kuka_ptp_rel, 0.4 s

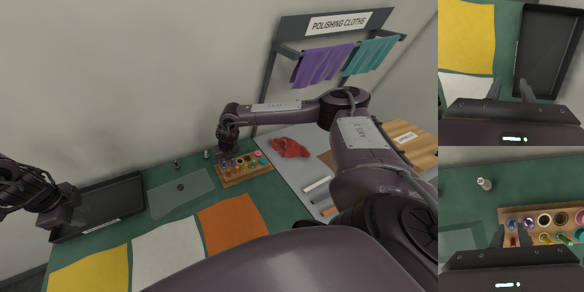R joints 89 45 -108 97 -66 -10 141, 512 -215 94, 14 0 -99, 0 -100 0, 28. L joints 119 62 -131 111 -72 7 46, 434 318 172, 0 0 -100, 100 1 0, 39. Torso joints 798. Base. Camera 128 -29 686, 61 -25 -75, -38 -92 0

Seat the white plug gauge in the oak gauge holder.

R: PTP_REL {A1 0.87, A2 -8.23, A3 1.21, A4 -10.02, A5 0.45, A6 1.65, A7 -1.14}
L: PTP_REL {A1 0.10, A2 -0.04, A3 0.05, A4 -0.03, A5 -0.12, A6 0.12, A7 0.00}
SET_torso({t1 -1.0})
